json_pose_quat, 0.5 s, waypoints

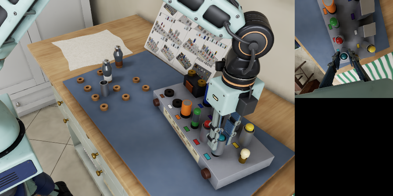R 491 -316 125, -1 -1 -100, 98 -21 -1, 28. Base. Camera 117 -523 600, 44 61 -66, 81 -59 0
{"arm": {"position": [0.491, -0.316, 0.125], "rotation": [0.002, 0.778, 0.629, -0.008], "gripper": 0.028}, "base": [0.000, 0.000, 0.000]}

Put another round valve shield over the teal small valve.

{"arm": {"position": [0.491, -0.316, 0.113], "rotation": [0.001, 0.778, 0.629, -0.004], "gripper": 0.001}}
